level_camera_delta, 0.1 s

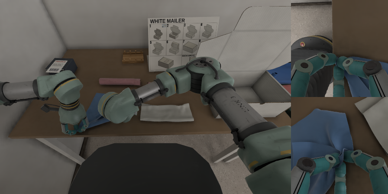R -89 512 333, 0 87 49, 38 46 -80, 6, tips 0 -5 145, 11 8 147, -11 8 147. L -295 508 245, -21 97 -14, -52 2 86, 5, tips 0 4 144, 11 -7 147, -11 -8 148. Base. Head 0 50. Camera 535, 0 77 64, 100 0 0

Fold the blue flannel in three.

R500500500500500500494t500504498i499498500m499499500 L500500500500500500495t500497498i499502499m502502499
